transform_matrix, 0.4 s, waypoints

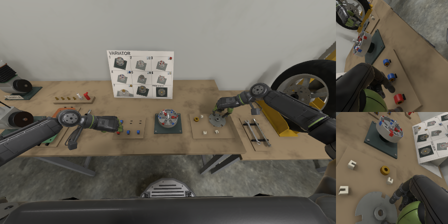R 481 -302 834, 0 0 -100, 32 95 1, 19, tips 15 23 124, 15 71 125, 6 43 74, -10 40 66, -21 39 60. L 399 269 813, 30 0 -95, -3 100 -1, 16, tips 15 -25 124, 15 -69 125, 6 -44 74, -10 -40 66, -22 -39 59. Base. Head -1 51. Camera 97 -1 1353, 62 -1 -78, -2 -100 0
right matrix: -0.947 0.322 0.003 0.481 0.322 0.947 0.004 -0.302 -0.002 0.005 -1.000 0.834; gripper: 0.019; thumb: 0.015 0.023 0.124; index: 0.015 0.071 0.125; middle: 0.006 0.043 0.074; ring: -0.010 0.040 0.066; little: -0.021 0.039 0.060
left matrix: -0.954 -0.026 0.298 0.399 -0.027 1.000 0.000 0.269 -0.298 -0.009 -0.955 0.813; gripper: 0.016; thumb: 0.015 -0.025 0.124; index: 0.015 -0.069 0.125; middle: 0.006 -0.044 0.074; ring: -0.010 -0.040 0.066; little: -0.022 -0.039 0.059
base: 0.000 0.000 0.000
head: -0.016 0.897

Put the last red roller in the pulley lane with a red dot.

right matrix: -0.947 0.322 0.003 0.481 0.322 0.947 0.005 -0.302 -0.001 0.006 -1.000 0.834; ring: -0.010 0.040 0.065
left matrix: -0.954 -0.026 0.299 0.399 -0.027 1.000 -0.001 0.269 -0.298 -0.009 -0.954 0.807; gripper: 0.011; thumb: 0.015 -0.031 0.124; index: 0.015 -0.064 0.125; little: -0.021 -0.039 0.059
